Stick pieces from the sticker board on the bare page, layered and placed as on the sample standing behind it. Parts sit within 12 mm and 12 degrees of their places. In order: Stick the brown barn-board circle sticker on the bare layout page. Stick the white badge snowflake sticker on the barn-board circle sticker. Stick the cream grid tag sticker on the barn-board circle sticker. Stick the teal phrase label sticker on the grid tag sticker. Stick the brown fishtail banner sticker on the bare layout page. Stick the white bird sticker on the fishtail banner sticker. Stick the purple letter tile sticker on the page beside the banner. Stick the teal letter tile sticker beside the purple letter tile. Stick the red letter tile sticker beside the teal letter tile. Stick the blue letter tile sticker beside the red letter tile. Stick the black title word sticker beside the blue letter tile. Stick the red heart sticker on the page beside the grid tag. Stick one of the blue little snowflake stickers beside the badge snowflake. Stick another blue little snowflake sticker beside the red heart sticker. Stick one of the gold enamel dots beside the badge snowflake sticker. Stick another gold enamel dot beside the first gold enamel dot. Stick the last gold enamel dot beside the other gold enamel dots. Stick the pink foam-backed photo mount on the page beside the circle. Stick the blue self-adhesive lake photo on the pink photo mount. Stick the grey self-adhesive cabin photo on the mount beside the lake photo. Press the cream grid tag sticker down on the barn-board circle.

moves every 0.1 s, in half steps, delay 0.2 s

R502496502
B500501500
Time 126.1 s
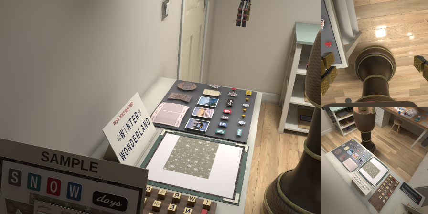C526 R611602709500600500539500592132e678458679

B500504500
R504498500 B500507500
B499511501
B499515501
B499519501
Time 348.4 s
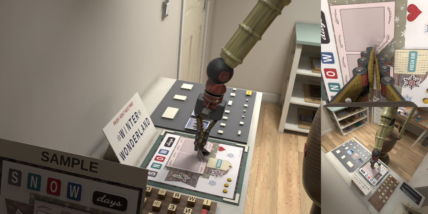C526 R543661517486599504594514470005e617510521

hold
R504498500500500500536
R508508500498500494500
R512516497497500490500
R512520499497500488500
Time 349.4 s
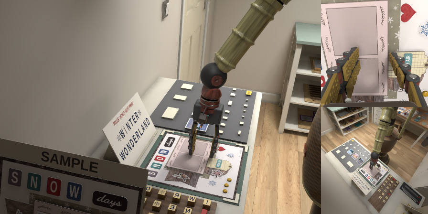C526 R545667516498600501595502470056e611515521

hold
hold
R502502500
hold
R502498502
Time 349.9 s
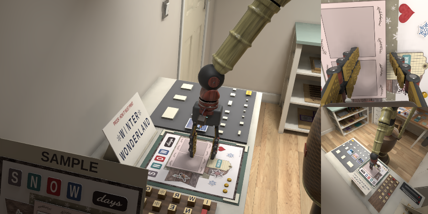C526 R546668516499600500595501470056e610516521

R504480504
R507458514500498500470
R512436539500498504500
R520432565502500506500
R526450591502502508500
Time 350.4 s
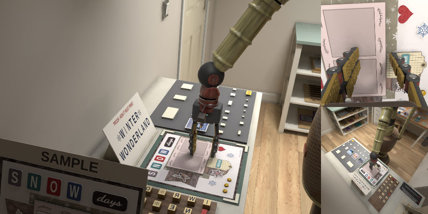C526 R546663518499600500596501471056e615511523

R529476604502500508500
R529494610504500508500
R529498610504500508500
R531498608505500510500
R531496610505500510500
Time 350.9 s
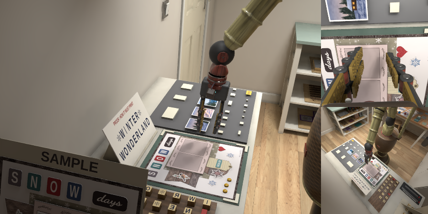C526 R552655543492600502595509470034e624504536

R531496610505500510500
R531498610504500508500
R529498610504500508500
R527498613505502510500
R529500612505502510500
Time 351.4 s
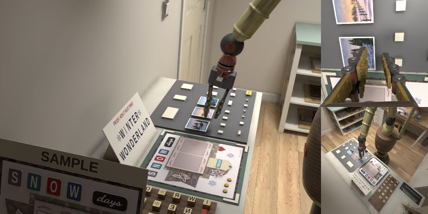C526 R560655572483599504594517471026e631502549

R531504610505500510500
R529514606505500510500
R526522597504500508500
R521524575504500508500
R515520549504500508500
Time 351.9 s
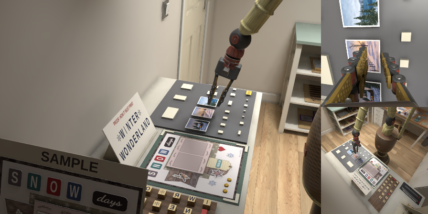C526 R567657601475596507592526471026e636506563

R509510521504502506500
R504500506
hold
hold
R500498498
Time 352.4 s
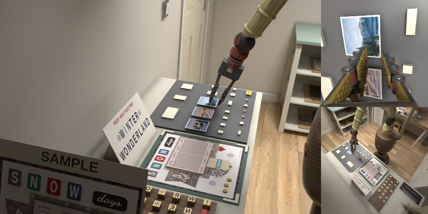C526 R569660610471595509591531471026e638509566

hold
hold
R500498496
hold
hold
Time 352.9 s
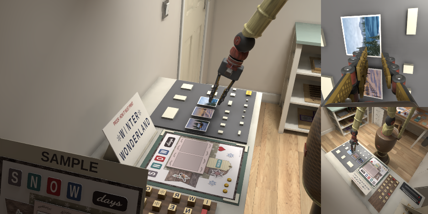C526 R569661610471595510591531471026e637509566

hold
R504506500
R504516500500498500500
R502522500
R498516502
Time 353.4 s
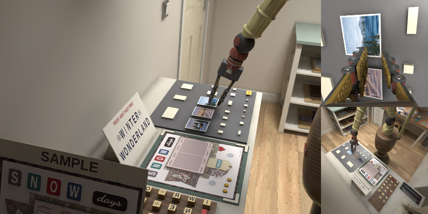C526 R569663609471595509591531472026e637511567

R498508500
R494500502
R494496500
R496496500
R498494500
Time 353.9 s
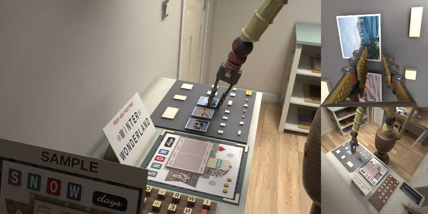C526 R568665610471595509591530472026e635513568

R498492500
R498490500500500502500
R496488500
R496486500
R494486502
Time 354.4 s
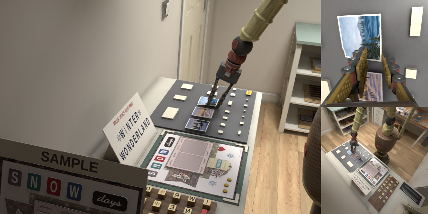C526 R567664610471595509591530471026e635513568

R498486500
R496484500
R496486500
R496488500
R494492500
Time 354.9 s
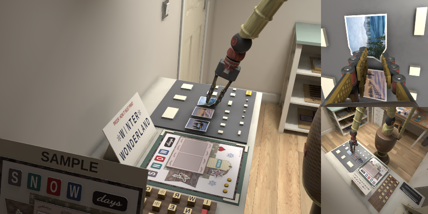C526 R566661611470595509591531472026e635511567

R492492500500500498487
R492502500495500486500
R494512500490500473474
R496520502488500465500
R496518504490500465500
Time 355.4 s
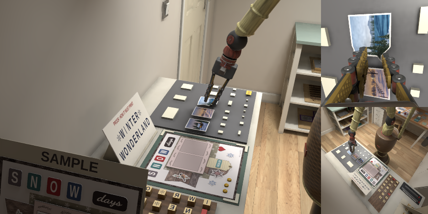C526 R564662611480598505593521471026e629511570

R500508502495500478500
R502500498500500492500
hold
hold
hold
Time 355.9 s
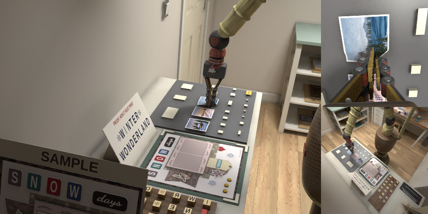C526 R563665612497600501595503470001e622516572

hold
R500494498
R500490500
R500486500
R500482502
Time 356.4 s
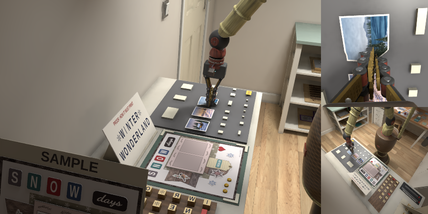C526 R563664612497600501595503470000e622516572

R502482502
R502480504
R500474502
R500462500
R498446494
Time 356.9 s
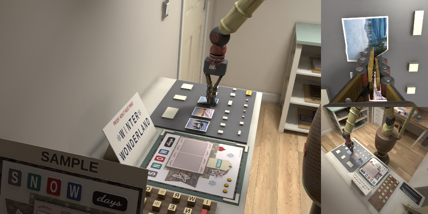C526 R563660613497600501595503470000e624514571

R495434482
R483436457500500502500
R472452430500500504500
R462474410502500506500
R458490402502500506500
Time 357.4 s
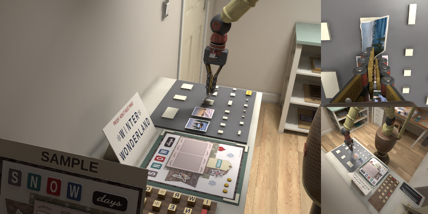C526 R560647604495600502595506470000e628505564

R458498400500500506500
R458496400500500508500
R458496402500500508500
R460496402500500508500
R458496402500498508500
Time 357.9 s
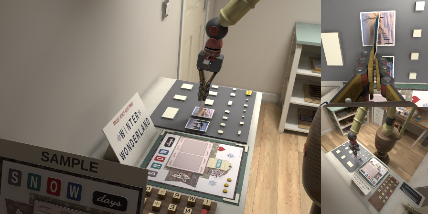C526 R548646579489599504595511470000e626503550

R458498402500498508500
R458498402500500508500
R460498402500500508500
R460496402500500508500
R460496404500500508500
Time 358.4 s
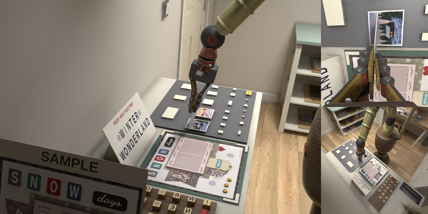C526 R537646552483598506594518471000e622503537

R458496404500500508500
R458496404500500508500
R458498404500500508500
R458500404500498508500
R460506406500498508500
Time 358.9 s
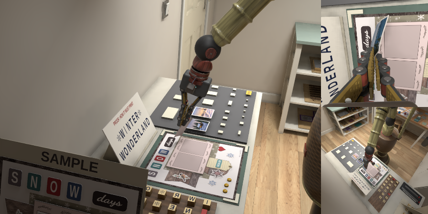C526 R525646527477597508593524471000e618506525

R464514412500500508500
R469520426500500508500
R478520443500500506500
R506518466500500504500
R531514482
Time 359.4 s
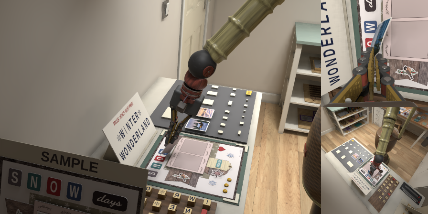C526 R516651505472595509591530472000e612513513

R547516489
R545516489
R544518491493500488500
R538516492488500475500
R534520494486500469500
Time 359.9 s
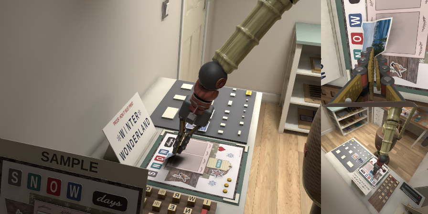C526 R526656501473596508592528472000e615513511

R530526494484498469500
R526526494484498469500
R520520497484498471500
R514516497489500481500
R512514499
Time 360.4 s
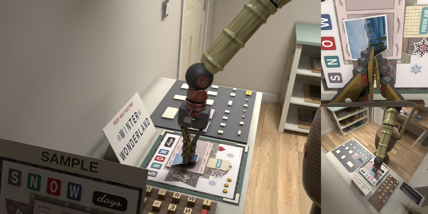C526 R532662499500600496596499471000e606519514

R508508500
R508506500
R506504500
R506506500
R506508502
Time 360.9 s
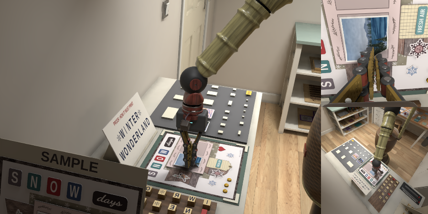C526 R533665499503600493596495471000e604521515

R508508502
hold
R508506503
hold
R506502504
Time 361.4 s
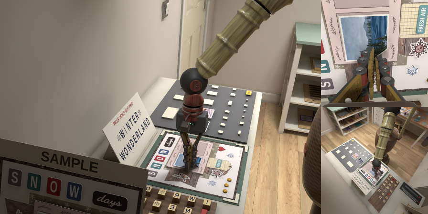C526 R533666498503600493596495471000e604521515

R506502502502500498510
R506504502506500498500
R504506500510500495506
R506508500508500498500
R506508500504500498512
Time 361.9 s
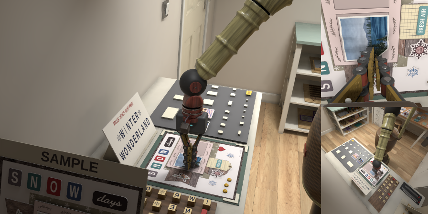C526 R534667498504600497595495471000e603523513

hold
R508504500500500500512
R510504499
R512502499500500500517
R512502499
